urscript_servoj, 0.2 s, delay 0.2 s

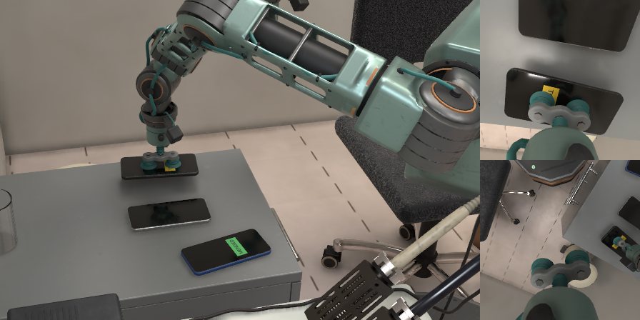R joints 140 4 43 102 40 -42 5, 505 -70 247, 0 0 -100, 0 100 0, 40. L joints 108 5 36 76 41 -29 -66, 616 132 40, 0 -1 -100, 78 63 0, 0. Torso joints 462. Camera -144 1192 887, 41 -74 -54, -87 -50 3
servoj([2.4500, 0.0741, 0.7535, 1.7801, 0.6924, -0.7249, 0.0916]) # right
rq_move(0) # right
servoj([1.8901, 0.0816, 0.6312, 1.3188, 0.7221, -0.5103, -1.1489]) # left
rq_move(255) # left
set_torso([0.462])

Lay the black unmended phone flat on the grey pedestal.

servoj([2.4454, 0.0726, 0.7530, 1.7807, 0.6911, -0.7194, 0.0933]) # right
servoj([1.8636, 0.0128, 0.7070, 1.4142, 0.7404, -0.4109, -1.0873]) # left
set_torso([0.464])
